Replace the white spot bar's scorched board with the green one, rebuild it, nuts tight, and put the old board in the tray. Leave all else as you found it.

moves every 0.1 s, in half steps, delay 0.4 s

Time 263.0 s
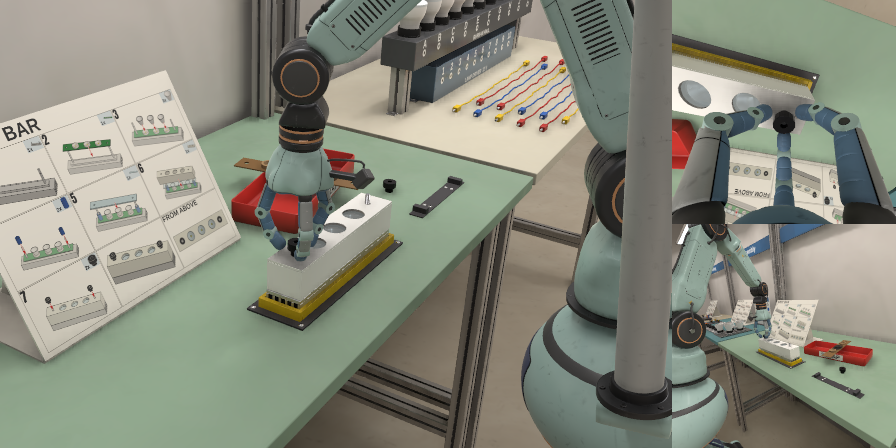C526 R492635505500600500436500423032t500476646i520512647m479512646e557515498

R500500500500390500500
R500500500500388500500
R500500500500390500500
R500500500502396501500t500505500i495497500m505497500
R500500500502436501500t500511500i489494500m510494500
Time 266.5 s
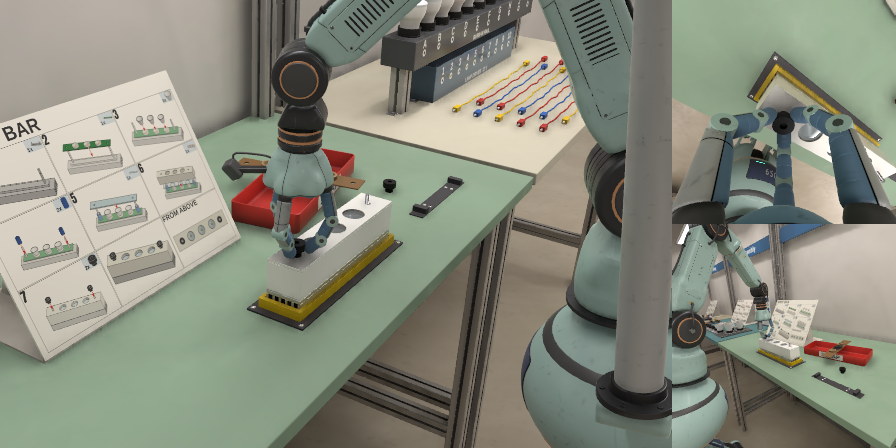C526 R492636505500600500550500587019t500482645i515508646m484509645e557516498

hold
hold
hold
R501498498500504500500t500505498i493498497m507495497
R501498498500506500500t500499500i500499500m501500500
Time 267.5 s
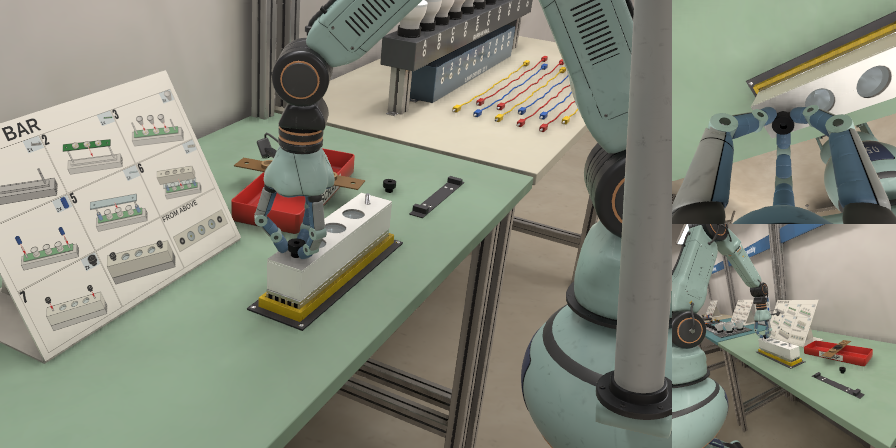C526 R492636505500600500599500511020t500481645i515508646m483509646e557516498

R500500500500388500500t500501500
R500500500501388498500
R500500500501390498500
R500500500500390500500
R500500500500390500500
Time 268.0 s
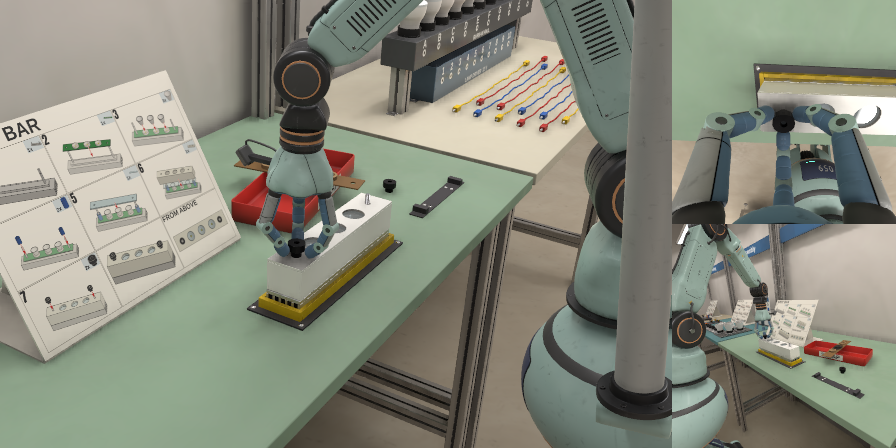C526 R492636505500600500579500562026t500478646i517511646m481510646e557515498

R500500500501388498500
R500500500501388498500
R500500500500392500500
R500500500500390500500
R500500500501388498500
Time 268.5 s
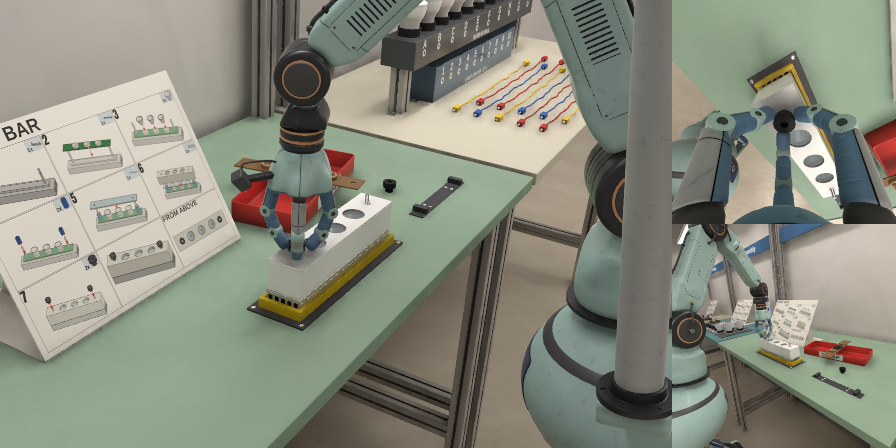C526 R492636505499600500487500599026t500479645i518511646m481510646e557515498

R500500500501390498500
R500500500501388498500
R500500500500390500500
R500500500500388500500
R500500500501390498500t500499500i502500500
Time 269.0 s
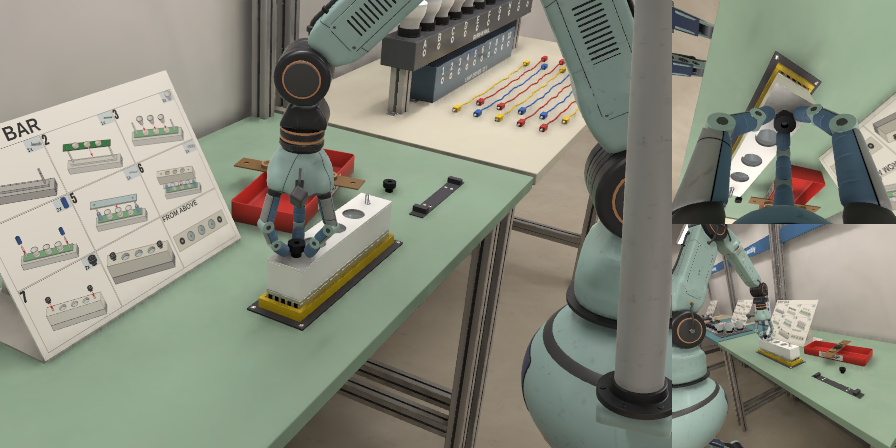C526 R492636505500600500408500539026t500479646i518511646m481510646e557515498

R500500500501390498500t500498500i503501500m499501500
R500500500501390498500t500497501
R500500500500390500500
R500500500500392500500m499501501
R500500500501390498500
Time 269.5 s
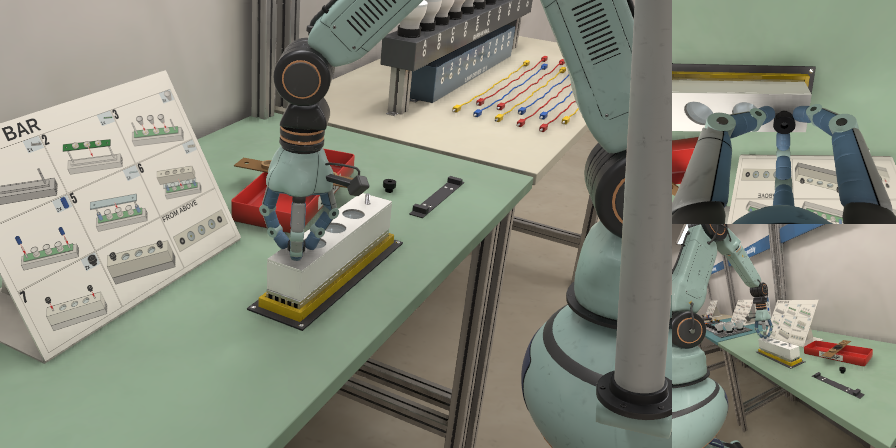C526 R492636505500600500420500440026t500479646i518511646m481510646e557515498

R500500500501390498500
R500500500500388500500
R500500500500388500500
R500500500500390500500
R500500500500400500500t500506500i496498500m506497499
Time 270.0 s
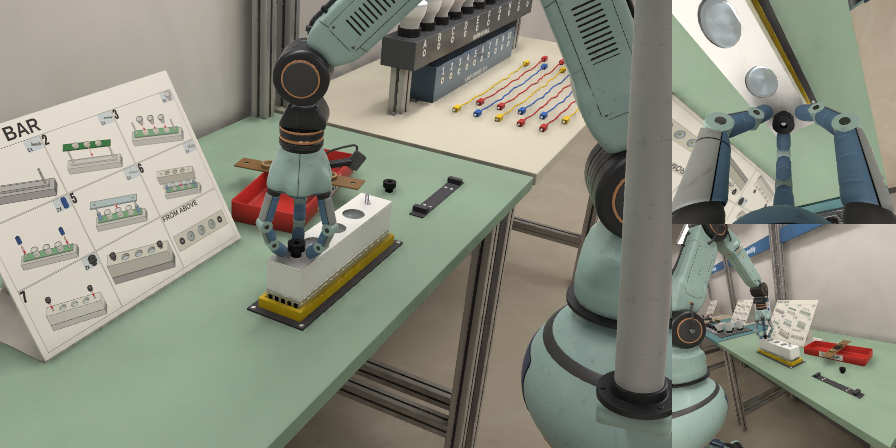C526 R492636505500600500509500400031t500476646i520512646m479512647e557516498

R500500500500436500500t500512500i491495500m511494499
R500500500500486500500t500512500i491495501m511494500
R500500500500540500500t500501499i499500499m501499499
R502502501500582500500t500506495i493496495m509495494
R503502500500600500500t500512492i484491489m516490488
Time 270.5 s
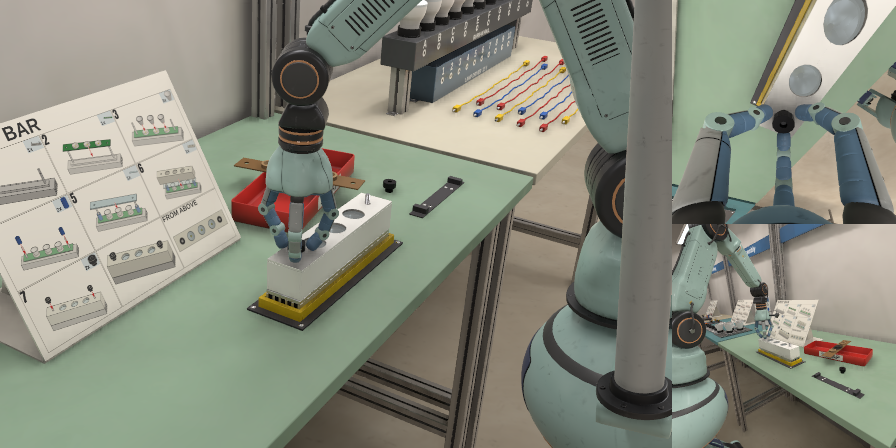C526 R492636505500600500590500456030t500477646i520511646m480511647e557516498

R502500501500602500500t500516491i481489488m520488487
R502500501500602500500i482490489m519489488
R502498501500602500500
R503498500500602500500
R503498500500604500500
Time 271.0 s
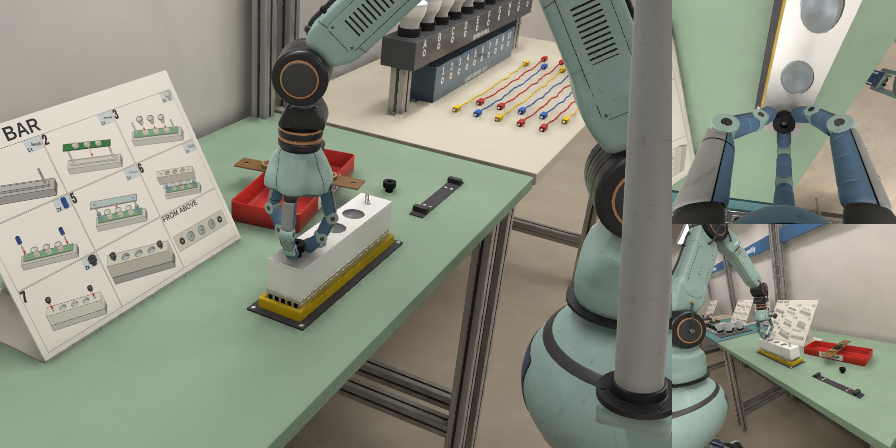C526 R492636505500600500565500424020t500482646i516509646m485509646e557516498

R503498500499602502500
R501498498499602502500
R501498498500604500500
R500498500500600500500
R501498498500588500500
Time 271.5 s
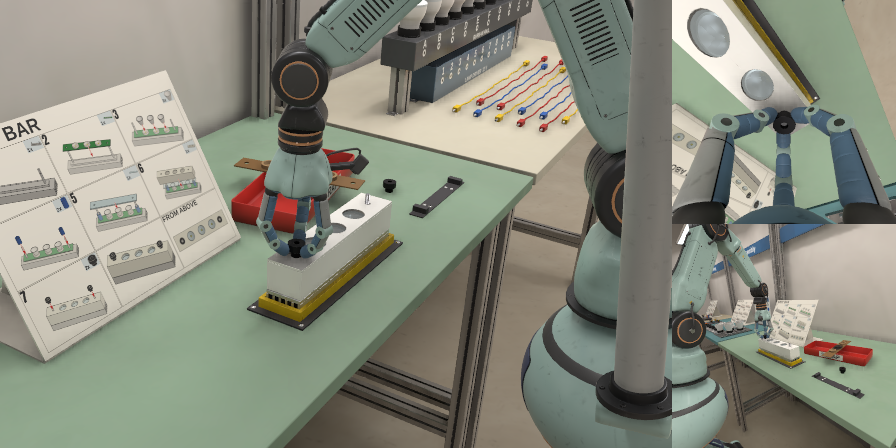C526 R492636505500600500475500403019t500483646i515509645m485508646e557516498

R501498498499570502500
R500498500499562502500
R500498500500562500500
R501498498500562500500t500509496i489493494m512493493
R501498498499562502500
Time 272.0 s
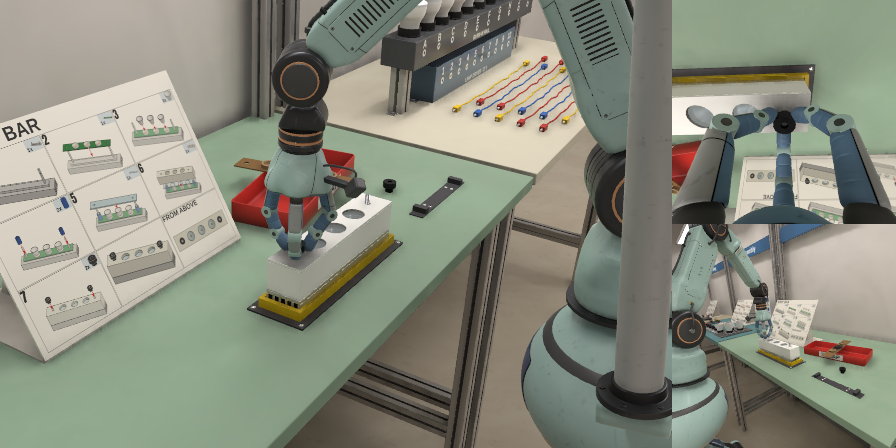C526 R492636505500600500409500460019t500483646i515509645m485508646e557516498

R500498500499564502500
R500498500500564500500t500511495i486493492m514491491
R498498499500562500500t500509496i487495494m511491493
R498498499500562500500i486495493
R500498500500562500500t500510495i485495493m511490493
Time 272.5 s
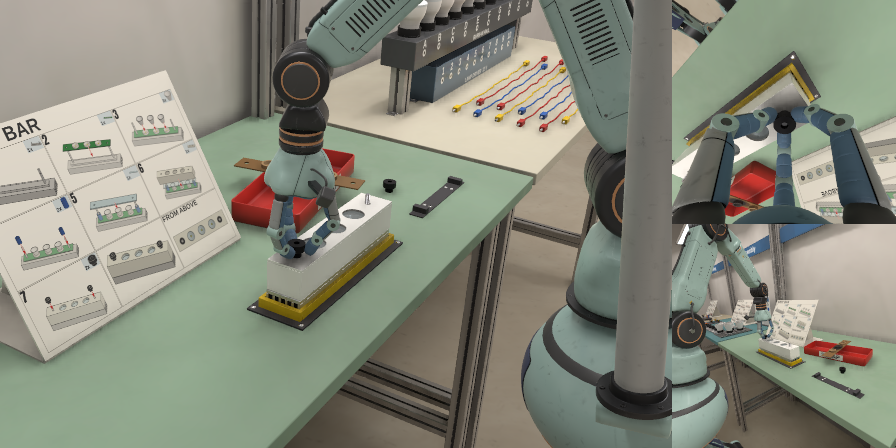C526 R492636505500600500401500516019t500482646i516508645m485509646e557516498

R500498500499562502500i486496493m510490493
R500498500499562502500t500511495i484496492m512488492
R500498500500562500500t500509496i485499494m510488493
R500498500500562500500t500510495i483499492m511486491
R502498501500562500500t500512494i481498491m513484490
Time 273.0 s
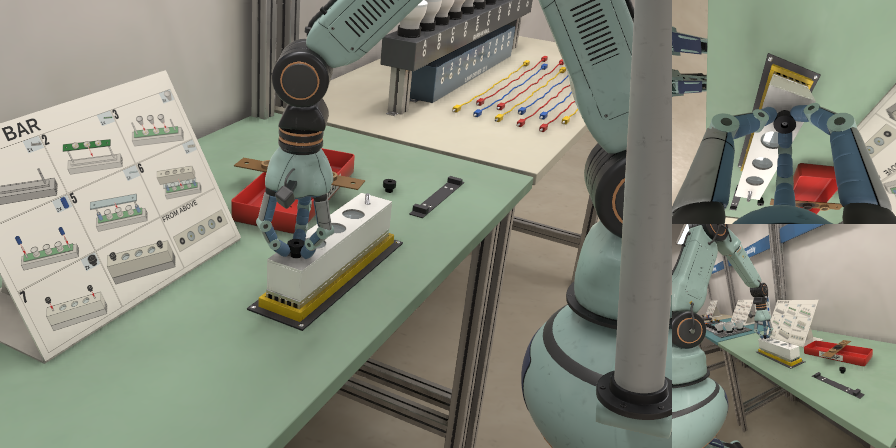C526 R492636505500600500427500568019t500482646i517507645m486510645e557516498

R502498501500562500500t500514493i479498489m515482488
R502498501500558500500m514482488
R500500500500498500500i478500490m513481488
Ri478501490
hold
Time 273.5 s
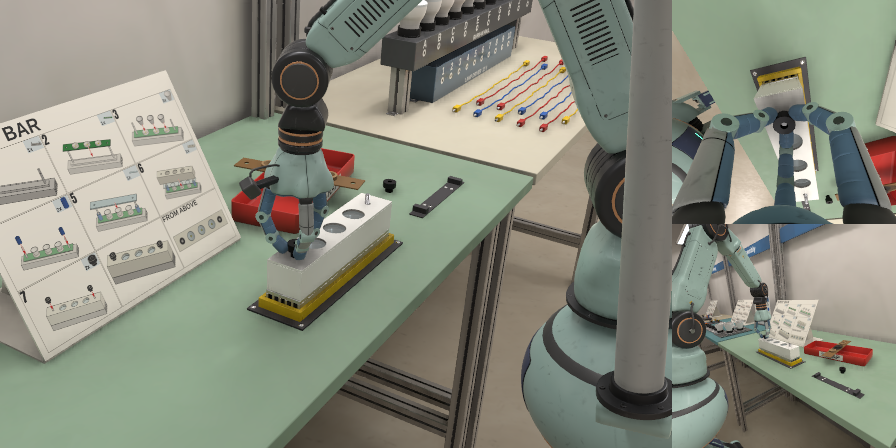C526 R492636505500600500476500597019t500483645i517505645m487511645e557516498

hold
Ri479500490m515481488
hold
R502500501500506500500
R503500500500514500500i478501490m514480487
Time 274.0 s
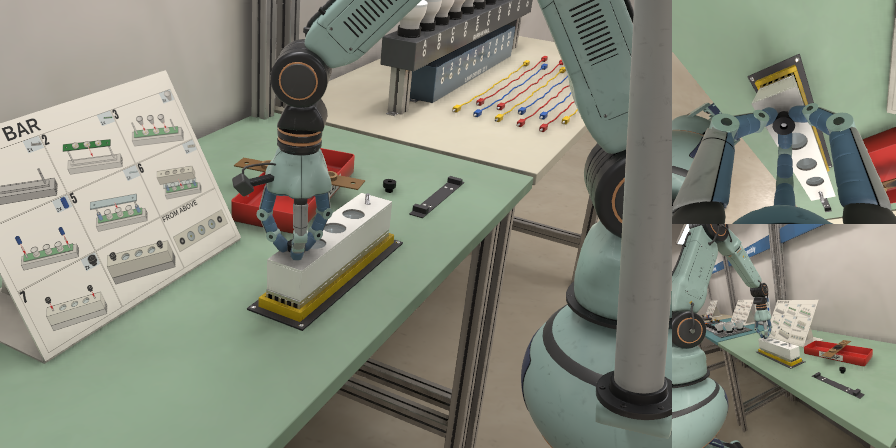C526 R492636505500600500486500599018t500483645i516506644m485510645e556516498

R503498500500516500500
hold
R502500501500504500500
Ri478503490m514479487
hold
hold
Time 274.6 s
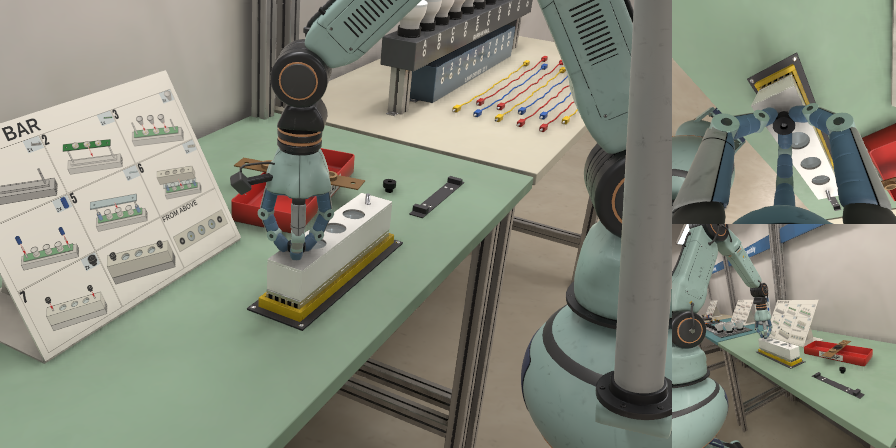C526 R492636505500600500494500600018t500483645i516506645m485510645e556516498

Rt501512494i480500491m515483489
Rt500505498i492499497m507492496
Rt500499500i501500500m500501500
Rt500497500i502501500m498501500
Rt500496500i503503500m496502500
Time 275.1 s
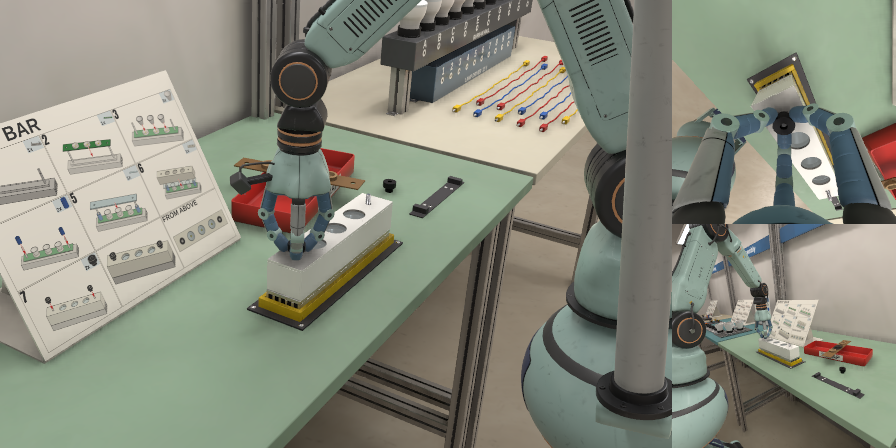C526 R492636505500600500494500600018t500483645i516506645m485509645e556516498

Ri502503500m496501500
hold
Rt500498500i501502500
Rt500497501i502503501m498501501
Rt500497501i502503501m498501501
Rt500497501m498501501
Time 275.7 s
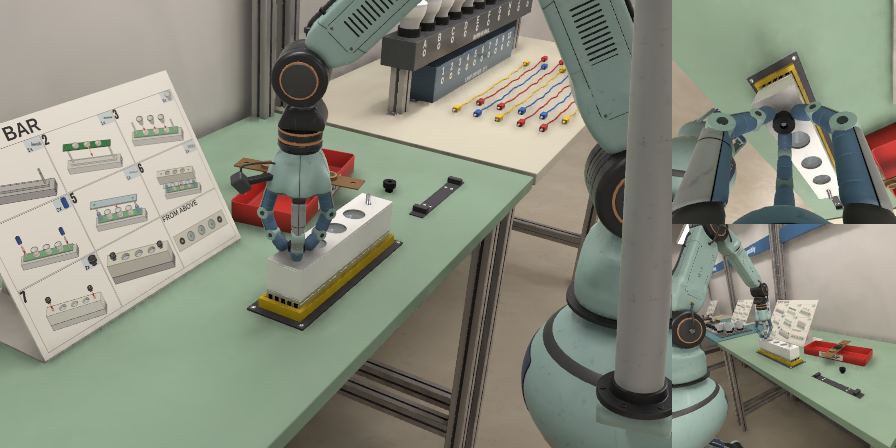C526 R492636505500600500495500600026t500479646i519508645m482512646e556516498

Ri501502501m498500500
hold
Rm499500500
Ri501501500
hold
R500488500
R500466500
R504450511500492500500t500498500i502501500m498501500
R512444530500474500500
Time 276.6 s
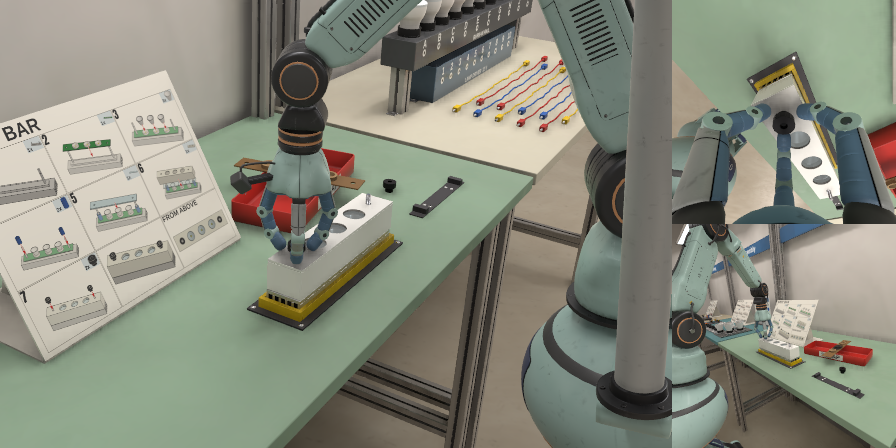C526 R492636505500600500495500600035t500474647i522513646m478513646e556516498

R524456561500452500500t500498500
R538478595501430498500
R546500614501420498500
R547512619501416498500
R548516622501414498500
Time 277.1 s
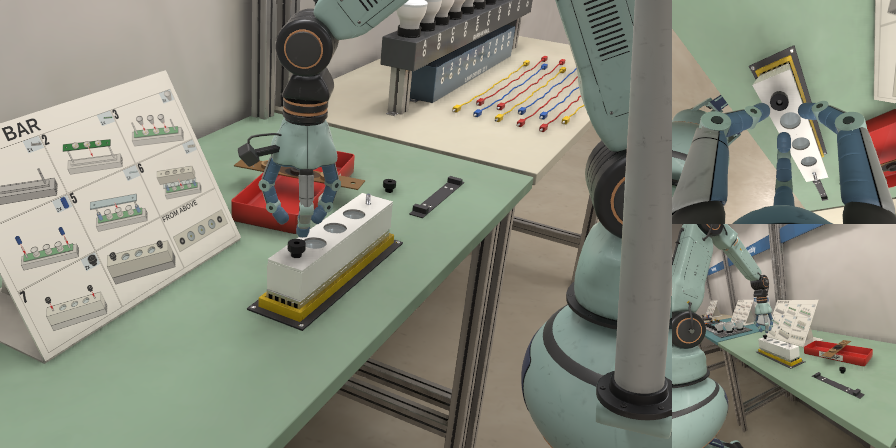C526 R494626510500600500481500598039t500473647i524514646m476514647e563513498

R548518622501414498500
R548518622503414500500
R549518621503414500500
R547518619501416498500
R548520622502414497500
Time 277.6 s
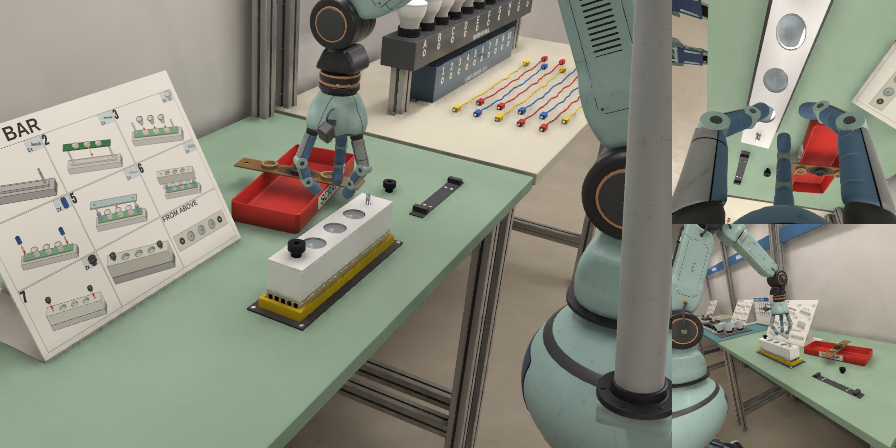C526 R506626540500600499419500559040t500472647i524514646m476514647e567512505

R549520621503416500500
R549518621503414500500
R549520623503414500500
R548524622503414500500
R543534611501414498500
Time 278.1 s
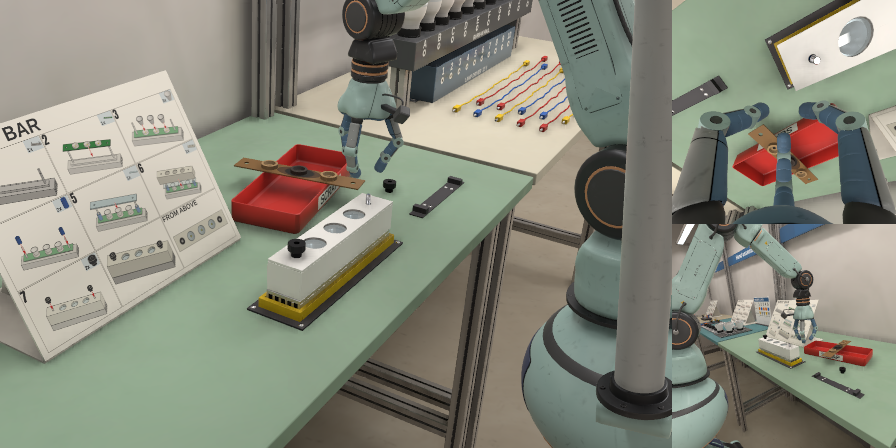C526 R518631573500600499401500483040t500472647i524514646m476514647e564517518

R537550596503414500500
R528556569503424500500
R515552537503440500500
R505538514503462500500
R500518503503484500500
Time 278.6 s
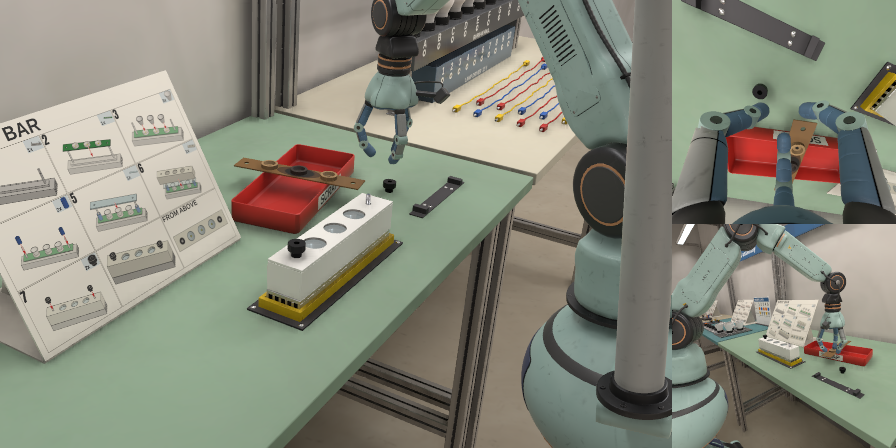C526 R531638604500600499443499418040t500472647i524514646m476514647e564527537

R500504500
hold
hold
hold
R500516500
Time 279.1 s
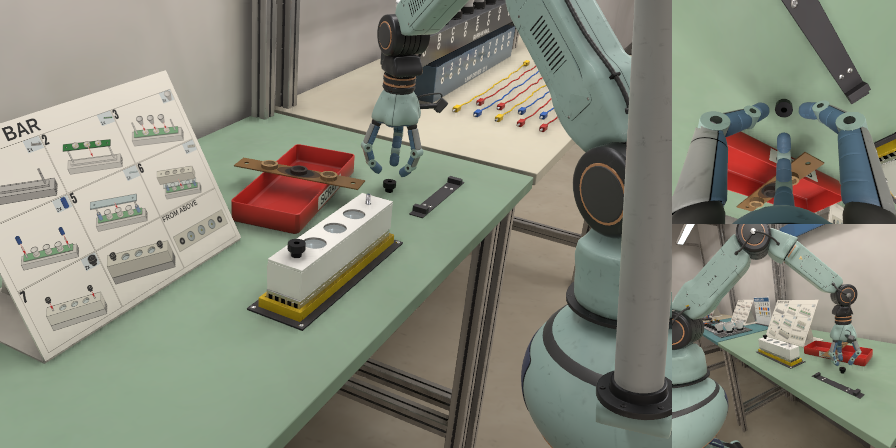C526 R533647611500600500478500402040t500472647i524514646m476514647e563535546

R498532499
R498534499
R500528500
R500524500
R500522500
R500514500
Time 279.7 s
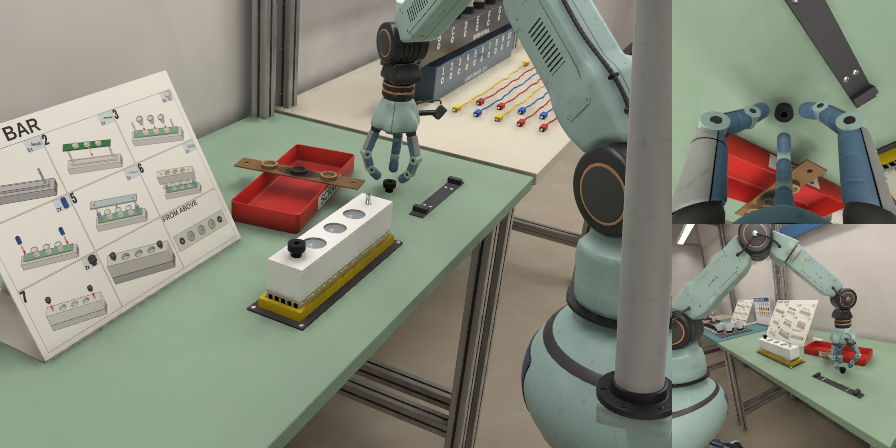C526 R533652611500600500478500402040t500472647i524514646m476514647e562537547

hold
hold
Rt500506500i495497500m505497500
Rt500512500i490494500m510494500
Rt500512500i490494500m510494500
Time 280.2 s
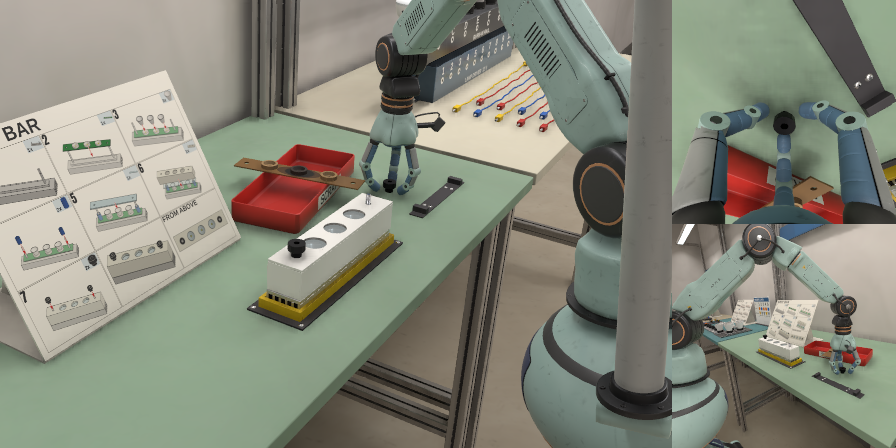C526 R533657611500600500478500402040t500472647i524514646m476514647e561539549

Rt500512500i489494500m511494500
Rt500503498i496498498m504498498
Rt500507495i491495494m510495494
Rt500512492i485491489m516491489
Ri484491490
Ri485491492
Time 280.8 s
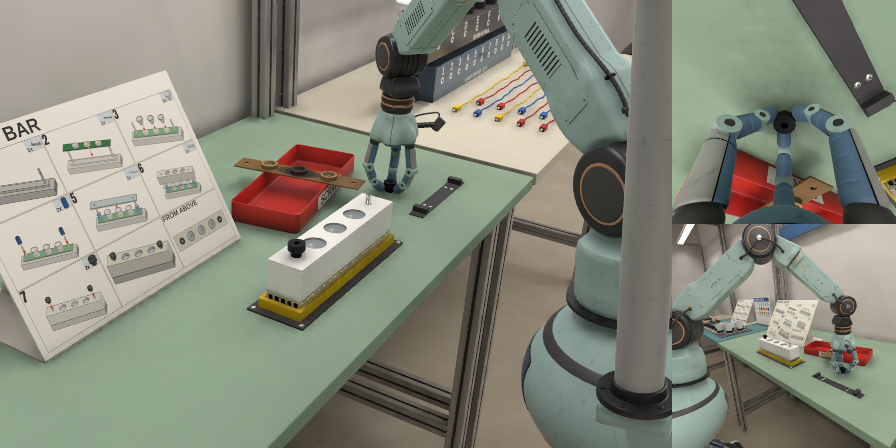C526 R533656611500600500478500402021t500483648i517510648m484509648e561539549

Ri485492492m514491492
hold
hold
R500494500
R498482499500498500500
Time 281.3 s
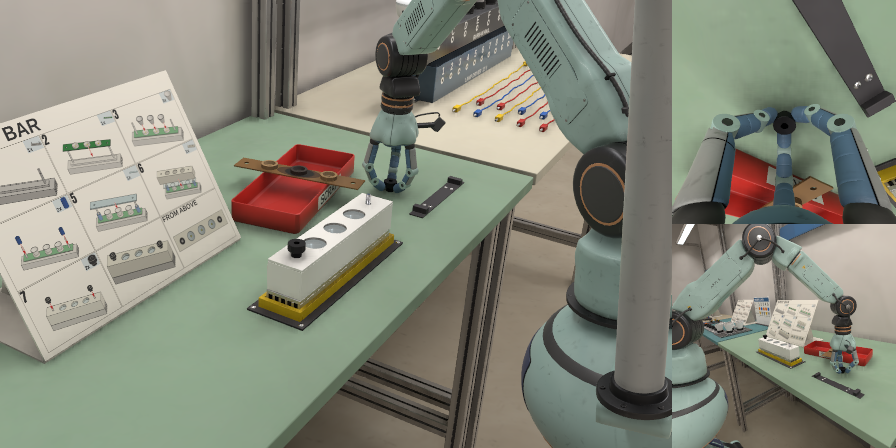C526 R533657611500600500478500402019t500483646i516509646m485509646e561539549

R497450490500490500500
R494420475500482500500
R488410443500472500500
R478418413498462499500
R474438392498458499500
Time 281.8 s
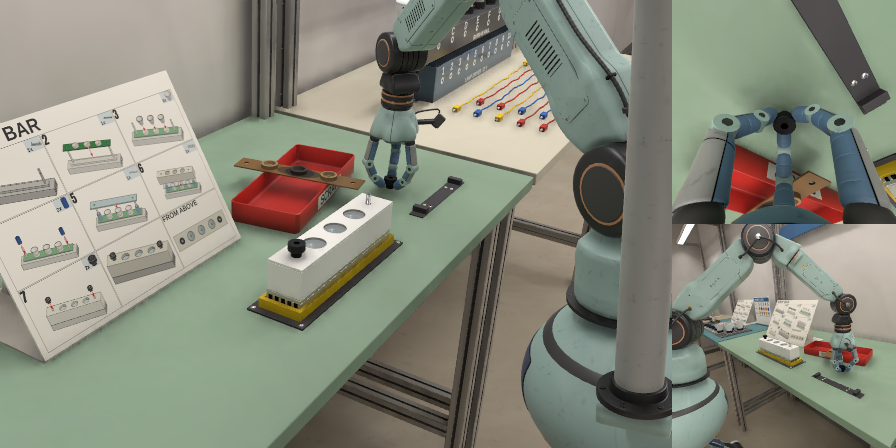C526 R533654611500600500479500402019t500483646i516509646m485509646e561539548

R470454381498456499500
R469464376498458499500
R469468376498458499500
R469472376497458500500
R470478384497458500500
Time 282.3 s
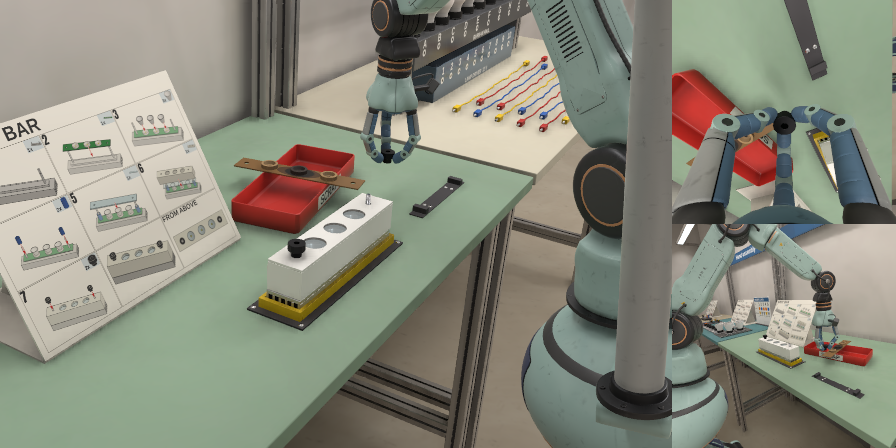C526 R528634590500600501511501401019t500483646i516509646m485509646e565523531

R477496409497466500500
R484514435497476500500
R492522468497488500500
R497518490
R498512499
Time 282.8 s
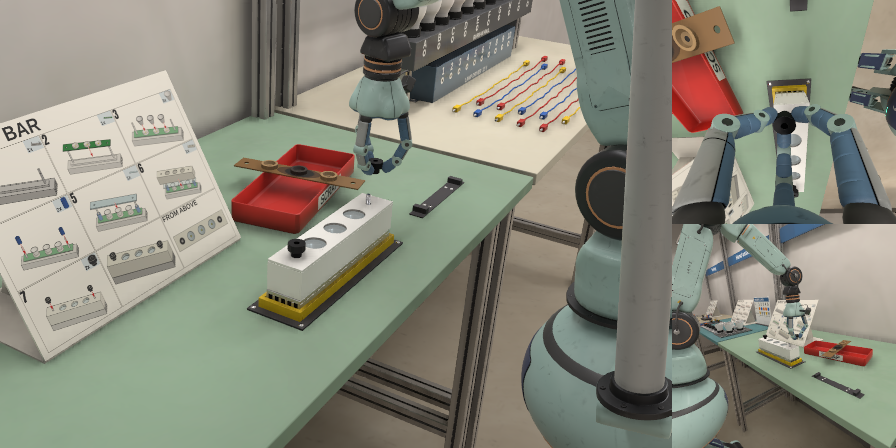C526 R521626558500600501548501412019t500483646i516509646m485509646e570512510

R500504500500500500500
hold
hold
hold
hold
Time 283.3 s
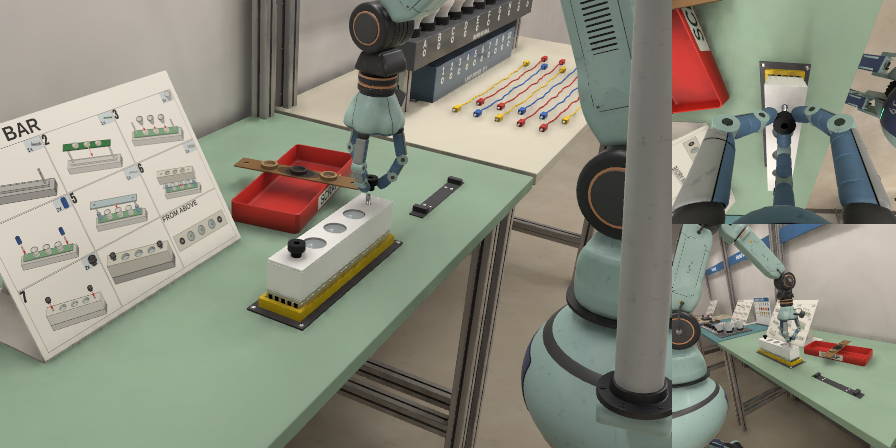C526 R519630552500600500554500416019t500483646i516509646m485509646e570512508

hold
R500502500
R500504500
R500508500i486491492
R500510500
R500512500
R500512500
R500512500
R500500500
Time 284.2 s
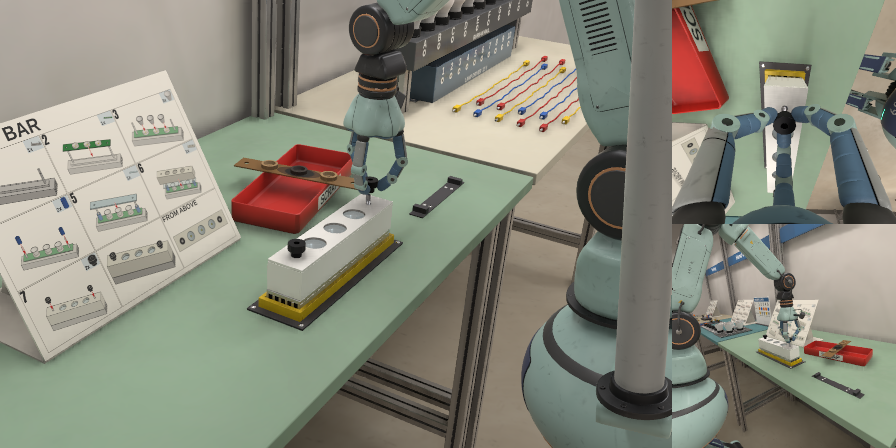C526 R519631552500600500554500416019t500483646i516509646m485509646e570512508

hold
R502496501
hold
hold
hold
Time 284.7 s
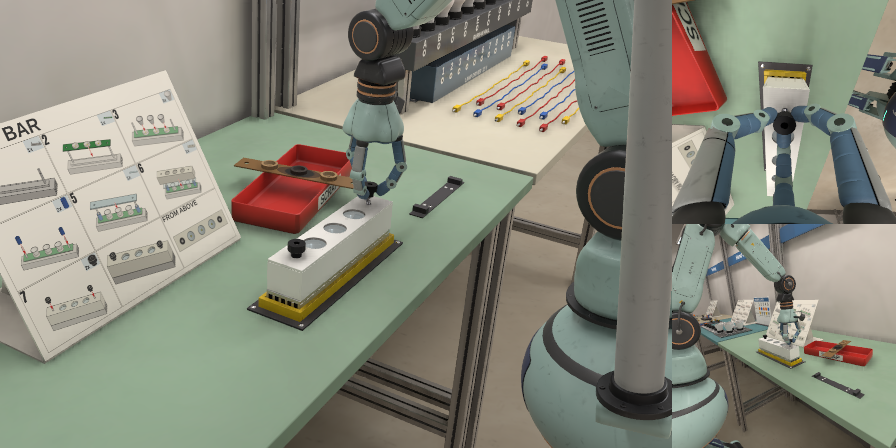C526 R519633552500600500554500416019t500483646i517509646m485508646e568513509

hold
R500504500
R500508500
R500510500
R502510501
R500506500i485491492m511495494
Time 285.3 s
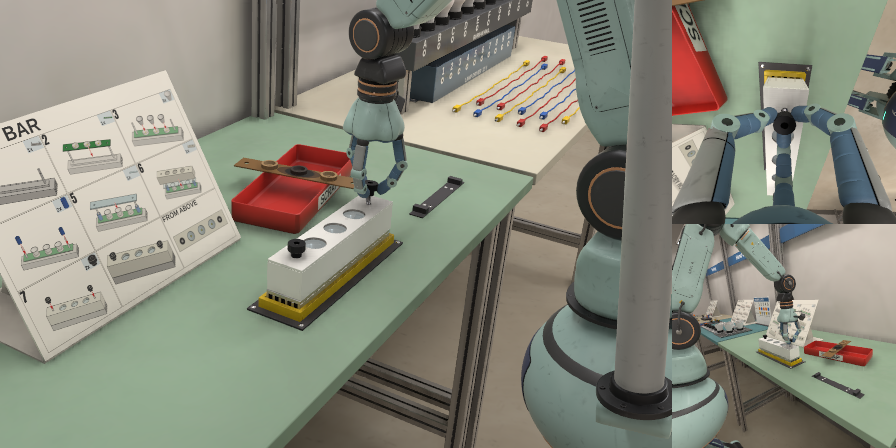C526 R519633552500600500554500416019t500483646i517508646m485508646e569513509

Rt500509496i487492493m508498496
R501502498i487491493
Rt501510496m509497496
Rt501509497i489491494m508498497
R501502498500524500500t501511495i486490492m510497495
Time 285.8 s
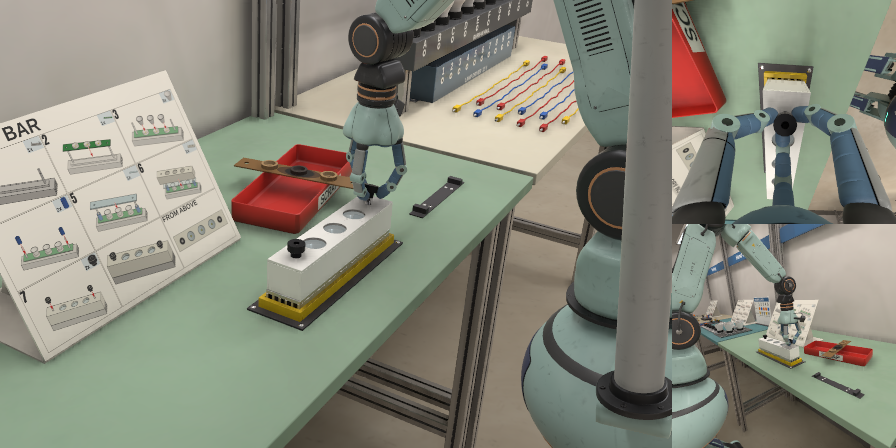C526 R519635552500600500554500416017t500484645i516509646m487506644e568513510

R501502498500568500500t501511495i485489492m511497495
R500502500500598500500
R500502500499610502500i485489491
R500500500499612502500t501511495
R500500500500612500500
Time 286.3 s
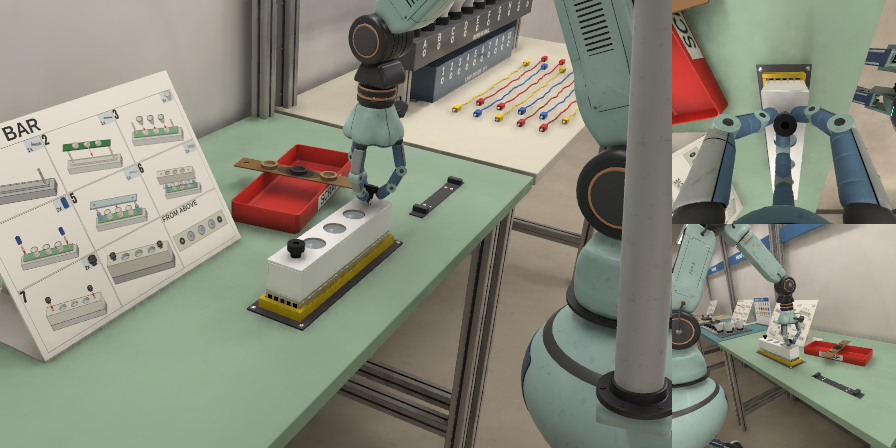C526 R519635552500600500543500410017t500484646i516509646m487506645e568513510

R500502500500610500500
R498502499499612502500
R497502500499610502500
R499500502500610500500t501511495i484491491m508495496
R499500502500610500500
